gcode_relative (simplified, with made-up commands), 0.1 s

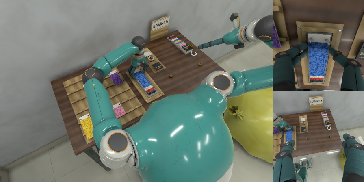R 219 -358 330, 67 -15 -73, -18 -98 4, 126, tips 0 -75 146, 12 74 147, -12 74 147. L 468 -104 31, -1 1 -100, -3 -100 -1, 59, tips 0 38 145, 12 -38 147, -12 -38 147. Base. Camera -96 240 811, 49 -28 -83, -53 -85 -3

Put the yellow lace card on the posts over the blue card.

T2 G91 G1 X-0.2 Y1.0 Z8.5 A0.0 B0.0 C0.0 S63.9
